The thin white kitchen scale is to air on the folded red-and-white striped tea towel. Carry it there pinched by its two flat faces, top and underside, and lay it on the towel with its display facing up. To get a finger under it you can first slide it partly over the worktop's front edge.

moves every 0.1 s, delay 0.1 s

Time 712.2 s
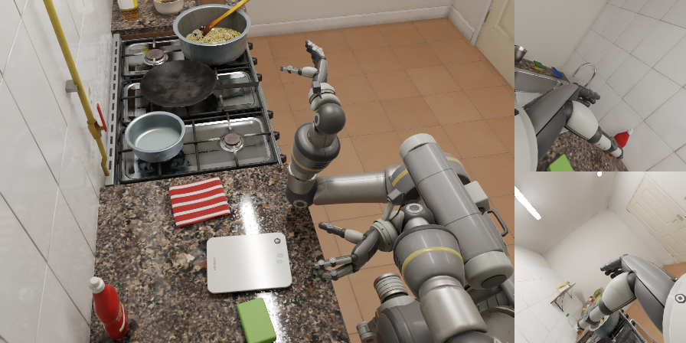C548 R521666492426484565567469568080t513490603i518589604m503590605r489590602l476588586e531760458 L530694367403511523523504597081t513510603i518411604m503410605r489410602l476412586e579677305

R476460489520501503500
R477463490520500503500
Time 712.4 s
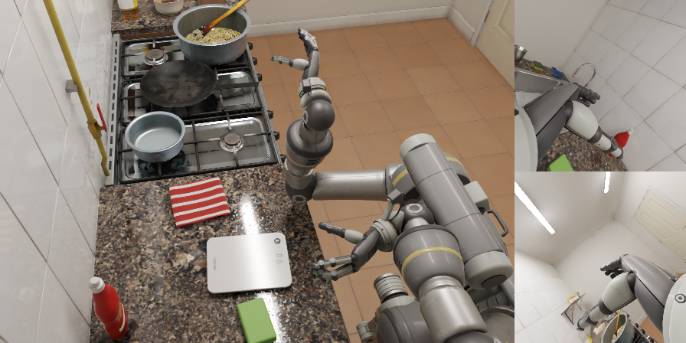C548 R516657490427473563568461562080t513490603i518589604m503590605r489590602l476588586e531758461 L530694367403511523523504597081t513510603i518411604m503410605r489410602l476412586e579677305

R479467491519500503500
R481472492519501503500
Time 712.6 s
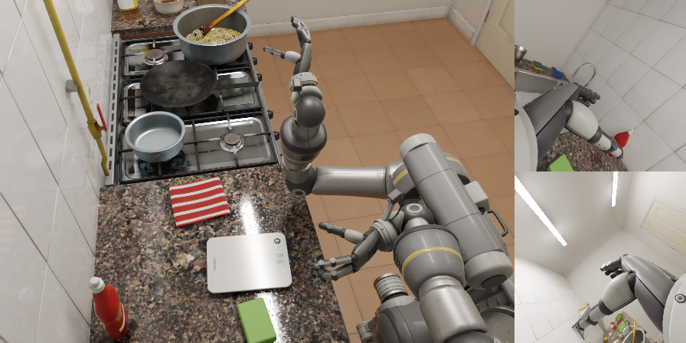C548 R512651488427465559568456558080t513490603i518589604m503590605r489590602l476588586e532756465 L530694367403511523523504597081t513510603i518411604m503410605r489410602l476412586e579677305

R482476493519501503500
R484479494519500502500
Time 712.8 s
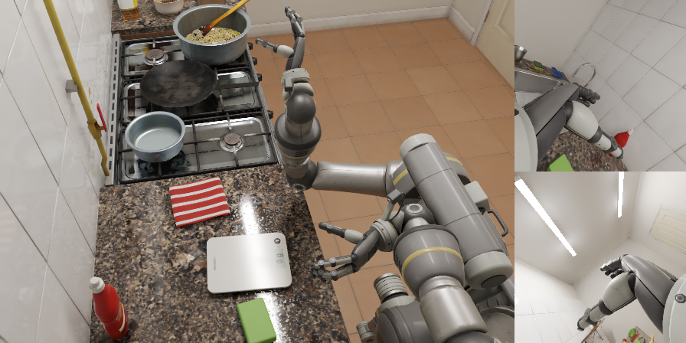C548 R507644486429454553570448548080t513490603i518589604m503590605r489590602l476588586e533754469 L530694367403511523523504597081t513510603i518411604m503410605r489410602l476412586e579677305

R486483494519500502500
R487486494519500503500
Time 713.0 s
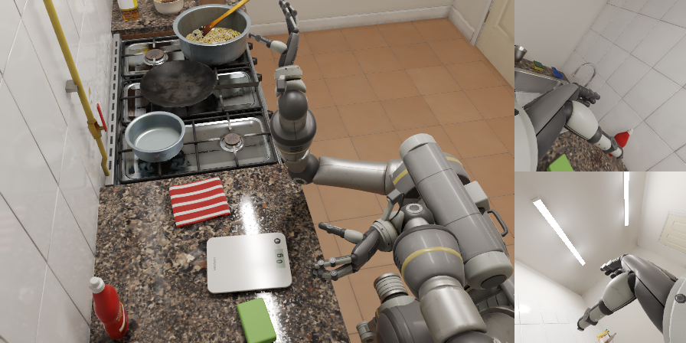C548 R505641485430447548571444542080t513490603i518589604m503590605r489590602l476588586e535754474 L530694367403511523523504597081t513510603i518411604m503410605r489410602l476412586e579677305

R488489495519500503500
R489491496519500502500
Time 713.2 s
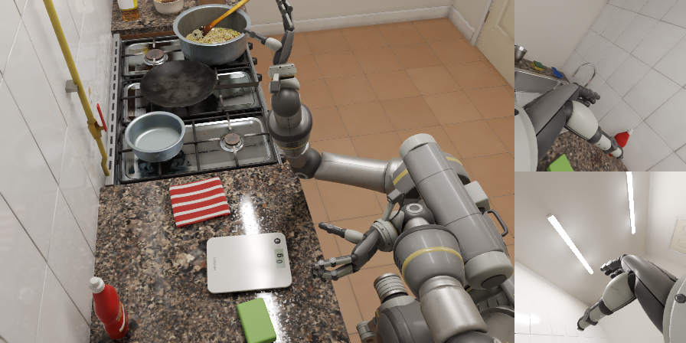C548 R502638483431438537572439532080t513490603i518589604m503590605r489590602l476588586e537753479 L530694367403511523523504597081t513510603i518411604m503410605r489410602l476412586e579677305

R491494497519500502500
R492496497519500502500e516496527
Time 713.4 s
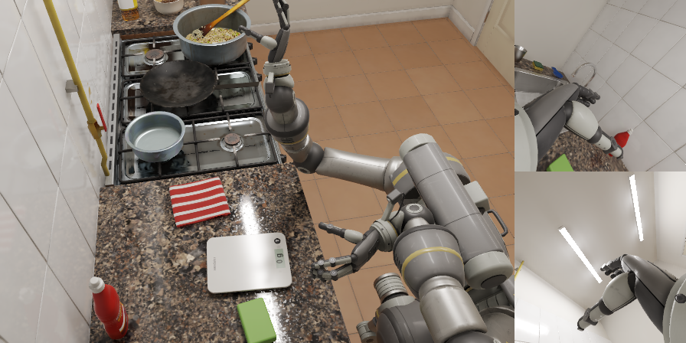C548 R500637482432432528573436523080t513490603i518589604m503590605r489590602l476588586e539753484 L530694367403511523523504597081t513510603i518411604m503410605r489410602l476412586e579677305

R493498498519500502500
R494500498519500502500
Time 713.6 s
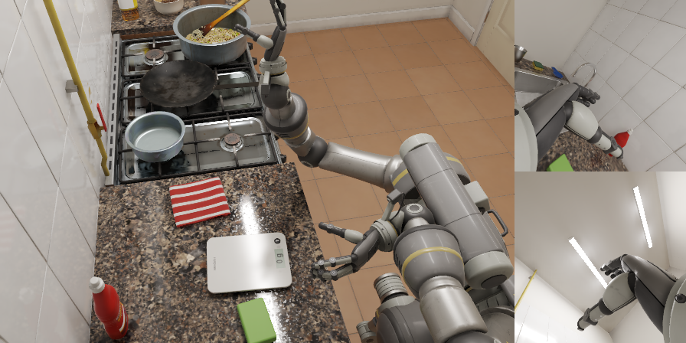C548 R498636482433428518574434513080t513490603i518589604m503590605r489590602l476588586e543751490 L530694367403511523523504597081t513510603i518411604m503410605r489410602l476412586e579677305

R494503498519500502500
R495504498519500502500
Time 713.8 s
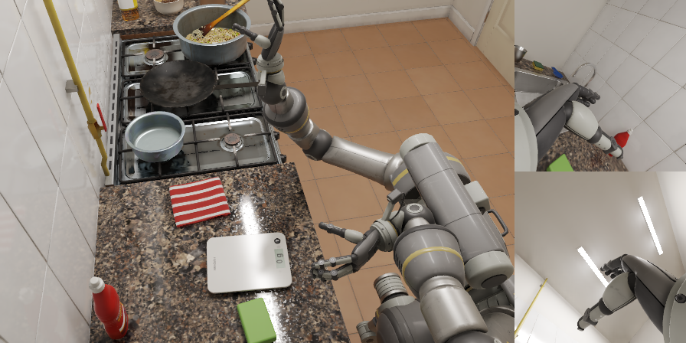C548 R497637481434425508575434503080t513490603i518589604m503590605r489590602l476588586e547750496 L530694367403511523523504597081t513510603i518411604m503410605r489410602l476412586e579677305

R496505498519499502500
R497506498520499502500
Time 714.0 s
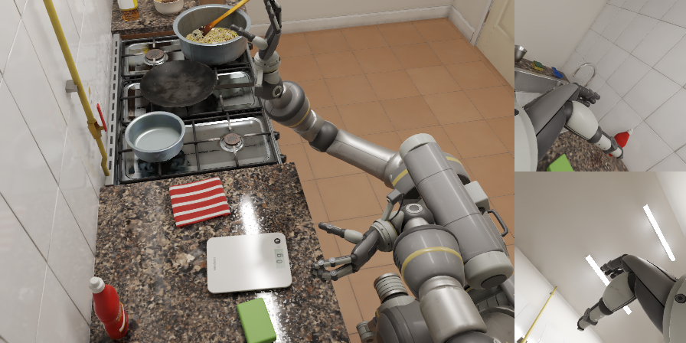C548 R496638480435424497576435494080t513490603i518589604m503590605r489590602l476588586e553746502 L530694367403511523523504597081t513510603i518411604m503410605r489410602l476412586e579677305

R496508497520499502500
R495510496519499502500
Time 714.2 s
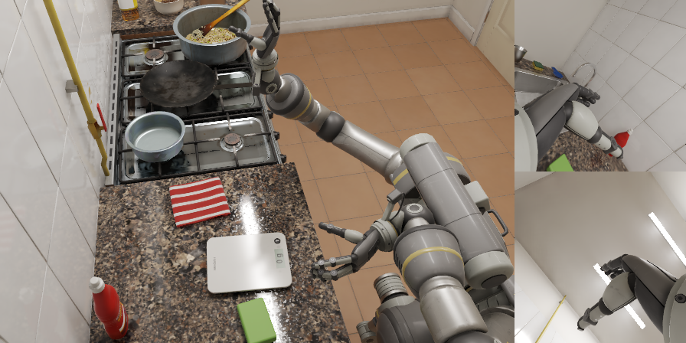C548 R495640479436424485577438485080t513490603i518589604m503590605r489590602l476588586e558741507 L530694367403511523523504597081t513510603i518411604m503410605r489410602l476412586e579677305

R494512495519499502500
R494513494519499501500
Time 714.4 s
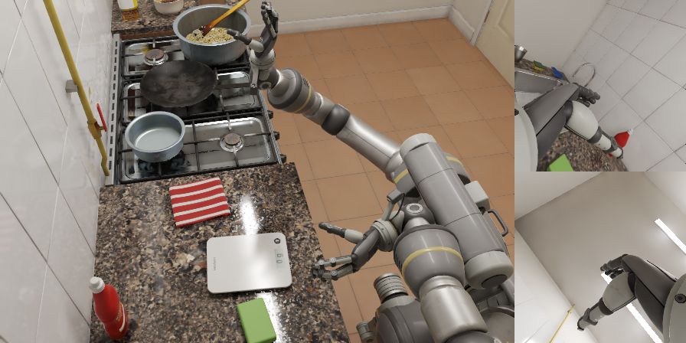C548 R494642478437426477578441478080t513490603i518589604m503590605r489590602l476588586e560738509 L530694367403511523523504597081t513510603i518411604m503410605r489410602l476412586e579677305

R494514493519500501500
R494515492519500501500
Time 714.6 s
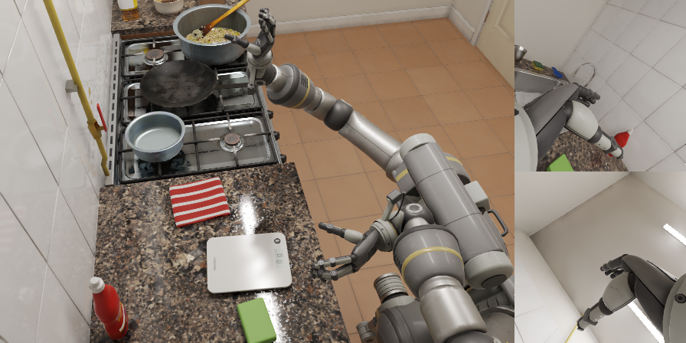C548 R493645476438429467578445470080t513490603i518589604m503590605r489590602l476588586e562735510 L530694367403511523523504597081t513510603i518411604m503410605r489410602l476412586e579677305

R492516491520499501500
R492517491520499501500
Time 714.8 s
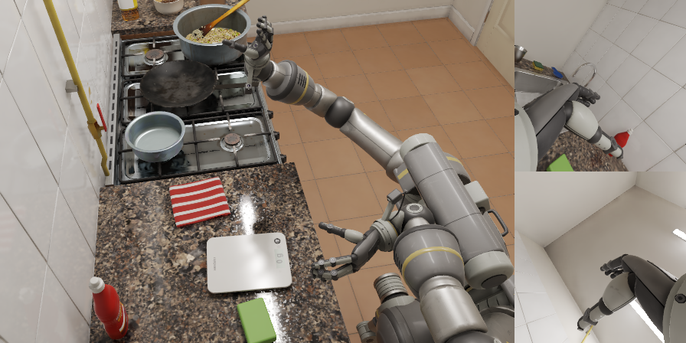C548 R491649474438435456579451463080t513490603i518589604m503590605r489590602l476588586e562733510 L530694367403511523523504597081t513510603i518411604m503410605r489410602l476412586e579677305

R492518490519500501500
R492519489519500501500
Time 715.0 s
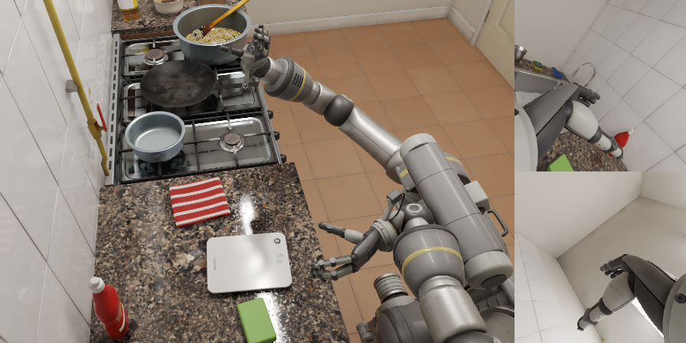C548 R490653472439441447579457456080t513490603i518589604m503590605r489590602l476588586e561731510 L530694367403511523523504597081t513510603i518411604m503410605r489410602l476412586e579677305

R491520488519500501500
R490521487519500501500
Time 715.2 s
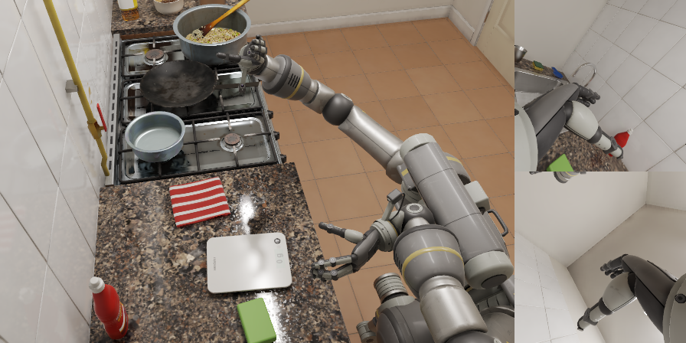C548 R487659468439451437580467449080t513490603i518589604m503590605r489590602l476588586e559729508 L530694367403511523523504597081t513510603i518411604m503410605r489410602l476412586e579677305

R490521486519500501500
R490522485519499501500
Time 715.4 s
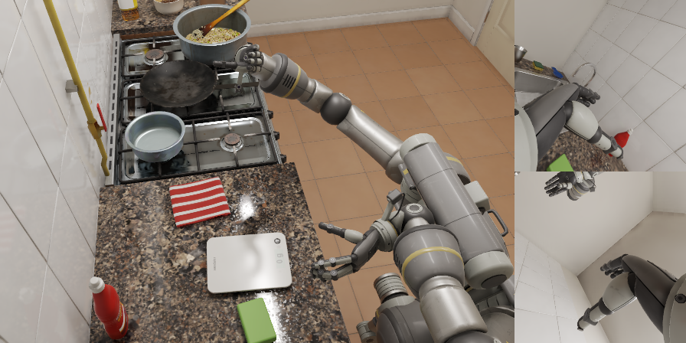C548 R485663465440458432580473446080t513490603i518589604m503590605r489590602l476588586e557727507 L530694367403511523523504597081t513510603i518411604m503410605r489410602l476412586e579677305

R490523485519499501500
R489524485519500501500
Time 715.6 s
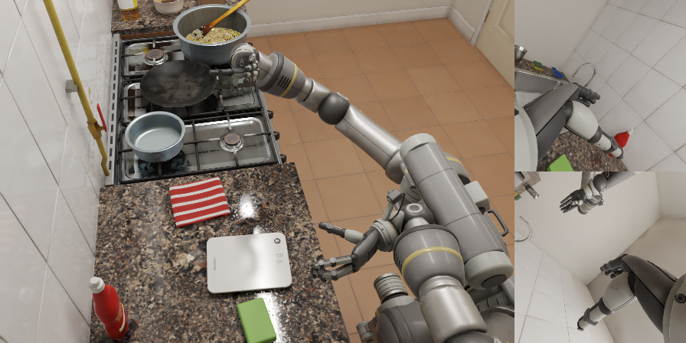C548 R483670461441470425580484443080t513490603i518589604m503590605r489590602l476588586e555725505 L530694367403511523523504597081t513510603i518411604m503410605r489410602l476412586e579677305

R489525484519500501500
R489526483520500500500
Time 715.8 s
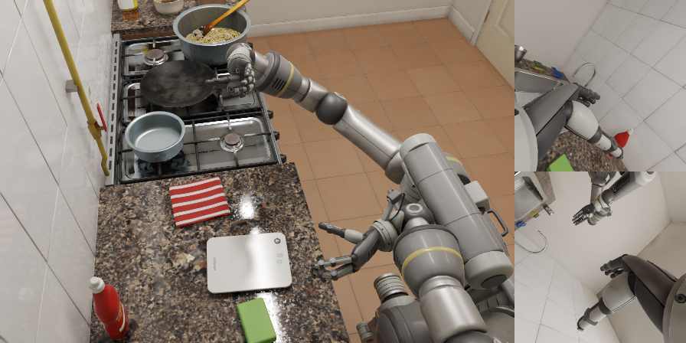C548 R480676457441481422580493441080t513490603i518589604m503590605r489590602l476588586e553724503 L530694367403511523523504597081t513510603i518411604m503410605r489410602l476412586e579677305

R489527482520500500500e493489491
R489527482519500501500e495488492
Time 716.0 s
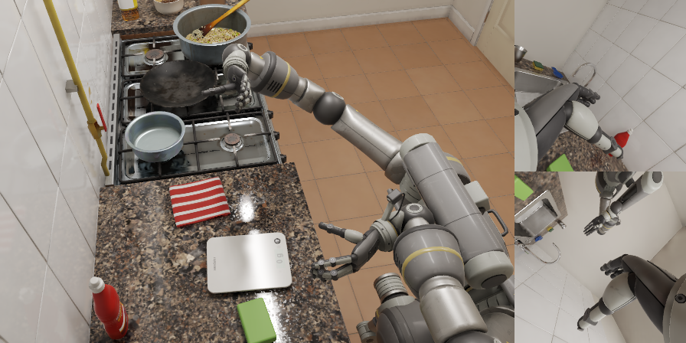C548 R478680455441490420580499441080t513490603i518589604m503590605r489590602l476588586e551721500 L530694367403511523523504597081t513510603i518411604m503410605r489410602l476412586e579677305

R492520487514500501500e495493493
R496509494
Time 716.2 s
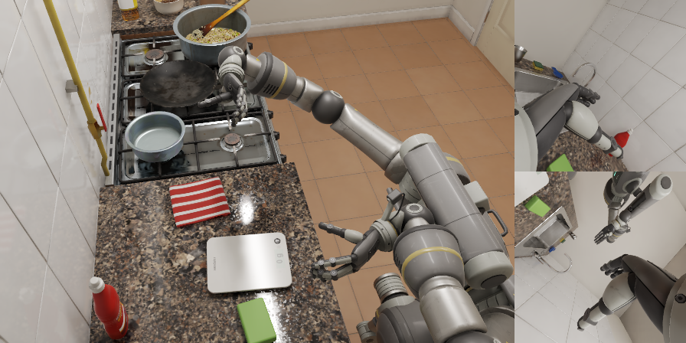C548 R476686451441499419580507441080t513490603i518589604m503590605r489590602l476588586e550720499 L530694367403511523523504597081t513510603i518411604m503410605r489410602l476412586e579677305

hold
hold
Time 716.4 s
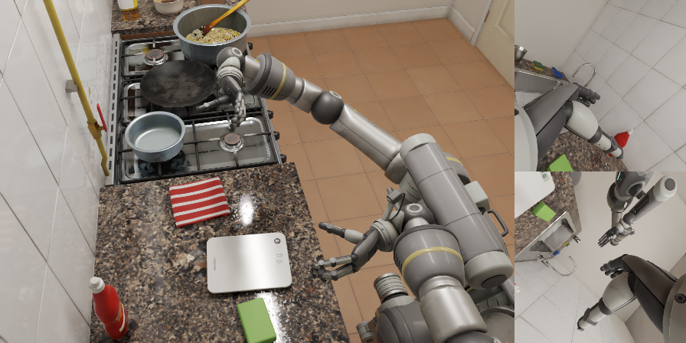C548 R476686451441499419580507441080t513490603i518589604m503590605r489590602l476588586e550720499 L530694367403511523523504597081t513510603i518411604m503410605r489410602l476412586e579677305

R499502499501500500500
R495512492508500500500
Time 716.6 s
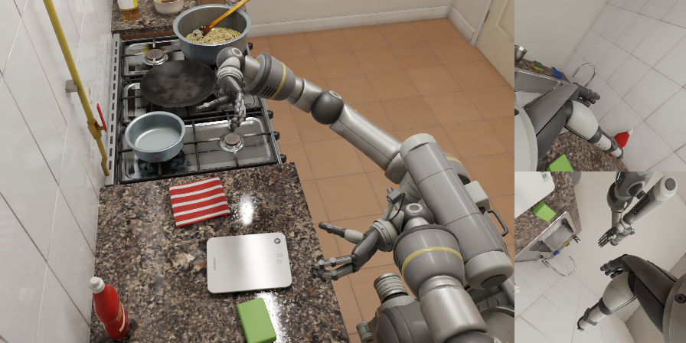C548 R476687450441501419580509441080t513490603i518589604m503590605r489590602l476588586e550720499 L530694367403511523523504597081t513510603i518411604m503410605r489410602l476412586e579677305

R490522484516500500500
R488528480519500500500
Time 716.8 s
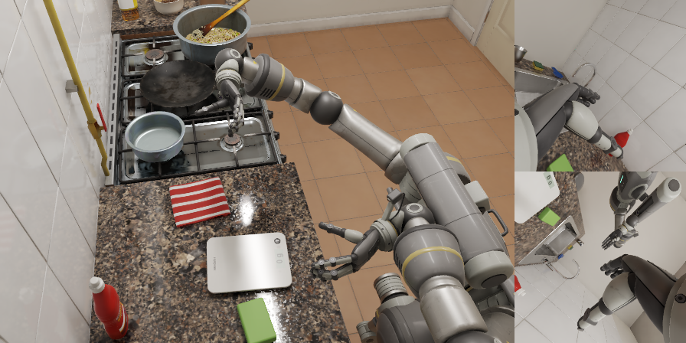C548 R474692448441509420580514442080t513490603i518589604m503590605r489590602l476588586e548718496 L530694367403511523523504597081t513510603i518411604m503410605r489410602l476412586e579677305

R488529480519500501500
R488529481519500501500
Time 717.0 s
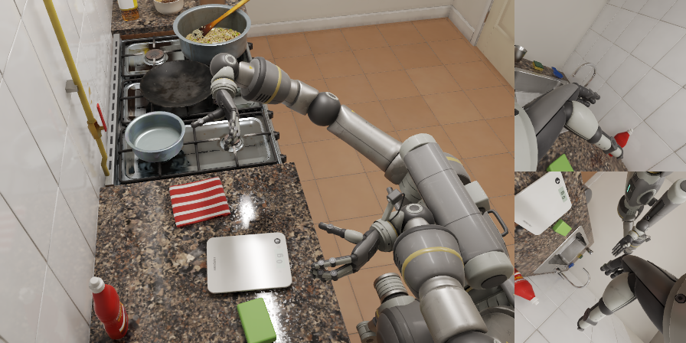C548 R471698443441520422580523445080t513490603i518589604m503590605r489590602l476588586e546717494 L530694367403511523523504597081t513510603i518411604m503410605r489410602l476412586e579677305

R488529480520500500500
R488529479520500500500
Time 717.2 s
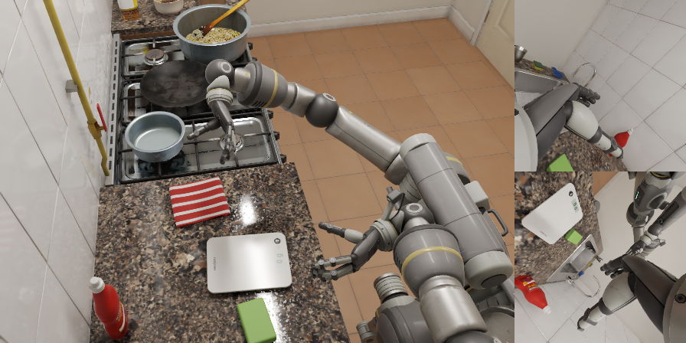C548 R468707438441534427580533451080t513490603i518589604m503590605r489590602l476588586e544716490 L530694367403511523523504597081t513510603i518411604m503410605r489410602l476412586e579677305

R487529479519501501500
R487529480519501501500
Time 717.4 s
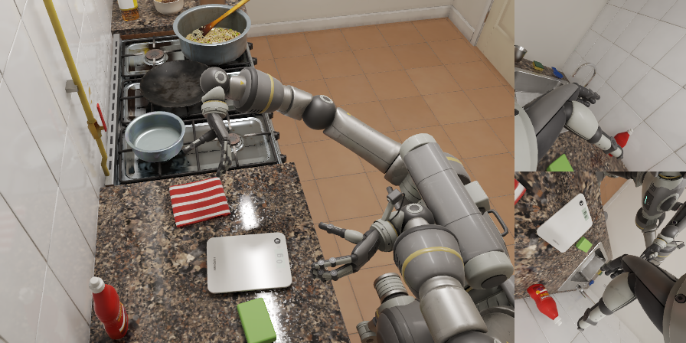C548 R466712435440542431580539454080t513490603i518589604m503590605r489590602l476588586e541715486 L530694367403511523523504597081t513510603i518411604m503410605r489410602l476412586e579677305

R488529480519500501500
R488529479519500500500
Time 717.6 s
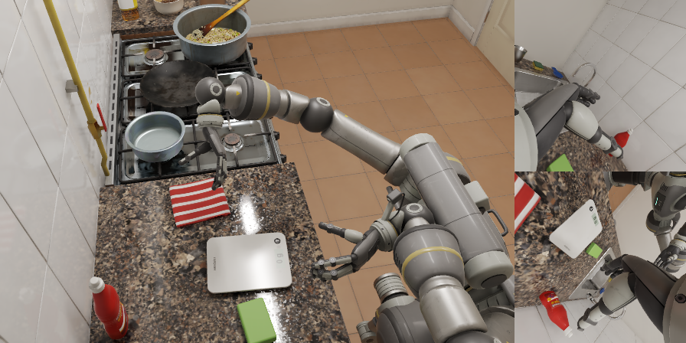C548 R462720429440553440580547462080t513490603i518589604m503590605r489590602l476588586e539713482 L530694367403511523523504597081t513510603i518411604m503410605r489410602l476412586e579677305

R488530479519500500500
R488530479519500501500
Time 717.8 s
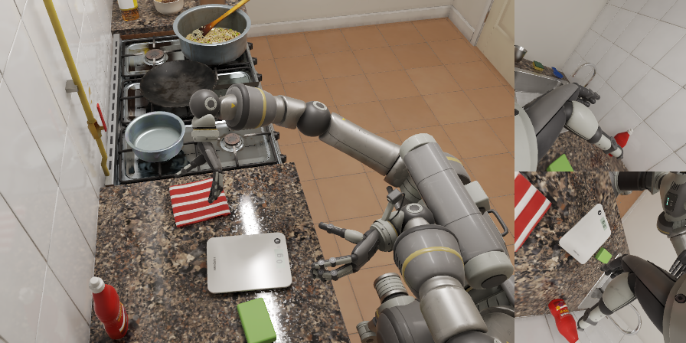C548 R460725426440559446580550467080t513490603i518589604m503590605r489590602l476588586e536713477 L530694367403511523523504597081t513510603i518411604m503410605r489410602l476412586e579677305

R488530480519500501500
R488529479519500501500
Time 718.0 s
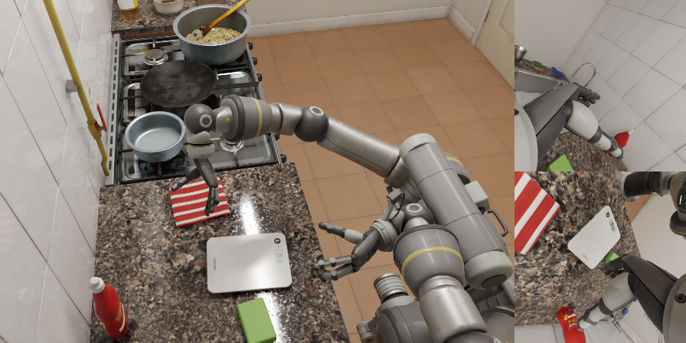C548 R457734421440567457579556477080t513490603i518589604m503590605r489590602l476588586e534712471 L530694367403511523523504597081t513510603i518411604m503410605r489410602l476412586e579677305

R488530478519500500500
R488530479519500500500
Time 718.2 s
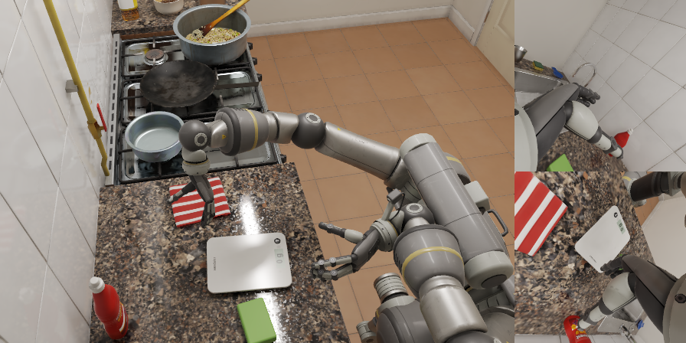C548 R454741416440573467579559485080t513490603i518589604m503590605r489590602l476588586e531712463 L530694367403511523523504597081t513510603i518411604m503410605r489410602l476412586e579677305

R488531479519500501500
R488531479519500501500
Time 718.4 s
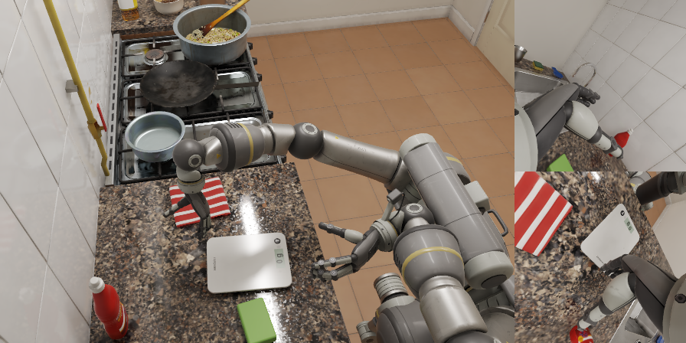C548 R452746413440576475579561492080t513490603i518589604m503590605r489590602l476588586e529713453 L530694367403511523523504597081t513510603i518411604m503410605r489410602l476412586e579677305

R488529479519500501500
R490524482516500501500
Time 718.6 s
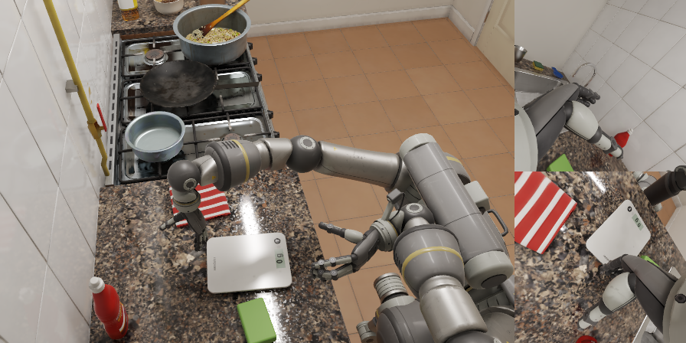C548 R449753409439578486579561501080t513490603i518589604m503590605r489590602l476588586e528715441 L530694367403511523523504597081t513510603i518411604m503410605r489410602l476412586e579677305

R494517487511500501500
R497508495505500500500
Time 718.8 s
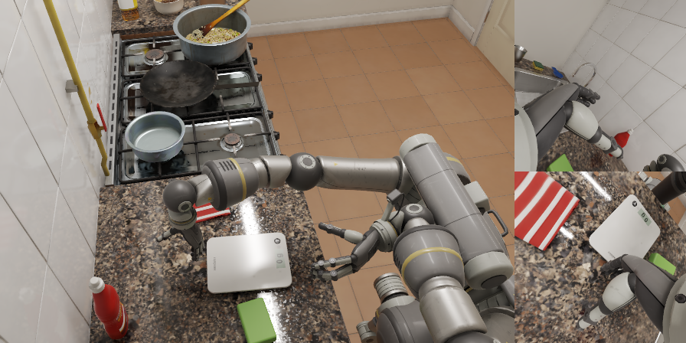C548 R448757406439579493579562507080t513490603i518589604m503590605r489590602l476588586e528718432 L530694367403511523523504597081t513510603i518411604m503410605r489410602l476412586e579677305

R499502499
hold
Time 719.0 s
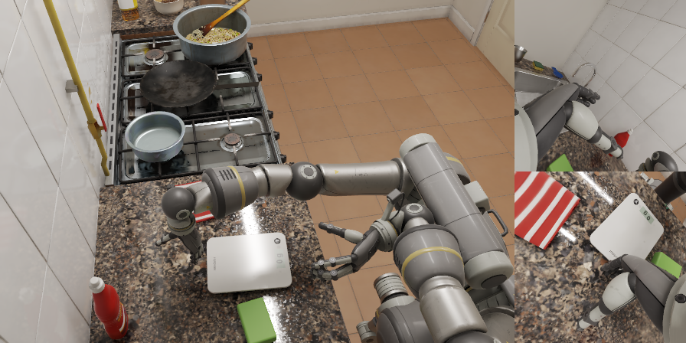C548 R448757406439579494579561507080t513490603i518589604m503590605r489590602l476588586e528719428 L530694367403511523523504597081t513510603i518411604m503410605r489410602l476412586e579677305

hold
R500512500
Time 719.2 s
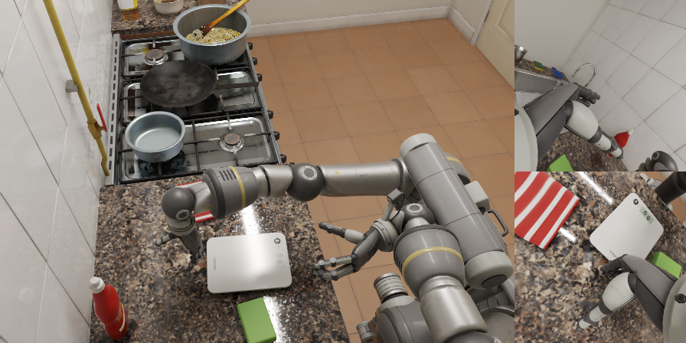C548 R448758406439579494579561507080t513490603i518589604m503590605r489590602l476588586e528719429 L530694367403511523523504597081t513510603i518411604m503410605r489410602l476412586e579677305

R500523500500501500500
R500528501
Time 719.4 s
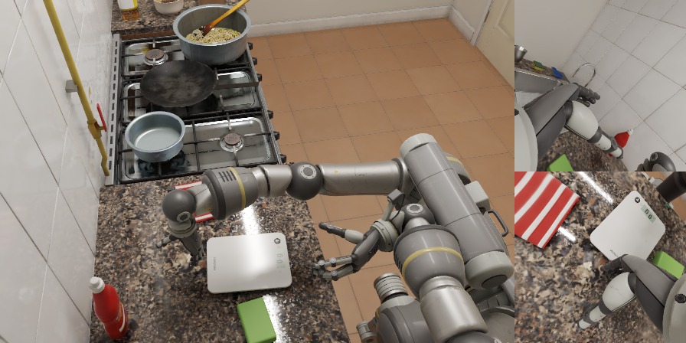C548 R448764406439579495579561507080t513490603i518589604m503590605r489590602l476588586e527721432 L530694367403511523523504597081t513510603i518411604m503410605r489410602l476412586e579677305

R501526500500500501500
R507517501
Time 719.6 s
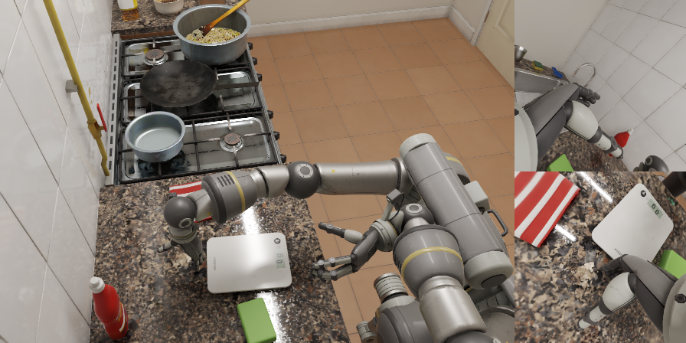C548 R448769406439579495578562507080t513490603i518589604m503590605r489590602l476588586e526723435 L530694367403511523523504597081t513510603i518411604m503410605r489410602l476412586e579677305

R513508502e500493529
R520502503
